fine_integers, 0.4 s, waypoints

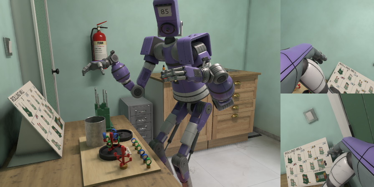R 527 -215 1079, 47 74 -49, 88 -45 16, 96, tips 15 -12 123, 21 106 124, 4 106 125, -13 107 122. L 415 351 1095, 58 -76 -29, -81 -48 -35, 96, tips 15 12 123, 21 -106 124, 4 -106 125, -13 -107 122. Base. Camera 1004 1016 1224, -54 -81 -22, -83 56 -3
52710,-21482,107902,-19953,-13503,-12969,9600,1500,-1203,12307,2111,10567,12423,397,10636,12532,-1252,10671,12162,41450,35139,109457,18255,-13873,16401,9600,1507,1197,12309,2109,-10566,12423,398,-10619,12530,-1253,-10691,12154,0,0,0

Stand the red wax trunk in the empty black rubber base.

52755,-21427,107888,-20025,-13469,-12780,9600,1492,-1200,12307,2112,10562,12425,393,10631,12533,-1256,10666,12164,41526,35193,109477,18308,-13790,16279,9600,1502,1196,12309,2112,-10563,12425,394,-10616,12531,-1257,-10692,12153,-617,5452,-1029
